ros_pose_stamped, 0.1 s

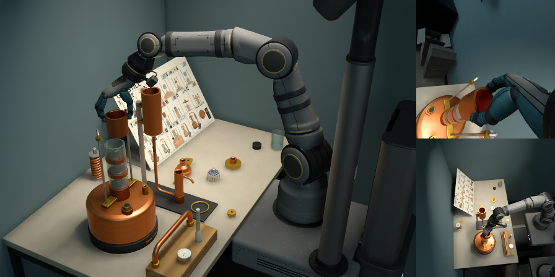R 550 105 1143, -1 0 -100, 81 58 -1, 52, tips 13 9 105, 17 74 105, 4 74 105. Base. Camera -235 1093 1841, 39 -75 -53, -89 -46 0
pose: {position: {x: 0.5495, y: 0.1051, z: 1.1426}, orientation: {x: -0.457, y: -0.889, z: 0.001, w: 0.005}}
gripper: {position: 0.0521}
thumb: {thumb_x: 0.0127, thumb_y: 0.0094, thumb_z: 0.1046}
index: {index_x: 0.0171, index_y: 0.0739, index_z: 0.1055}
middle: {middle_x: 0.0037, middle_y: 0.0744, middle_z: 0.1054}
base: {forward: 0.0000, left: 0.0000, turn_left: 0.000}

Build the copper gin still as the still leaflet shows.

pose: {position: {x: 0.5679, y: 0.1024, z: 1.1218}, orientation: {x: -0.458, y: -0.889, z: 0.000, w: 0.002}}
gripper: {position: 0.0373}
thumb: {thumb_x: 0.0124, thumb_y: 0.0203, thumb_z: 0.1036}
index: {index_x: 0.0161, index_y: 0.0667, index_z: 0.1055}
middle: {middle_x: 0.0043, middle_y: 0.0703, middle_z: 0.1049}
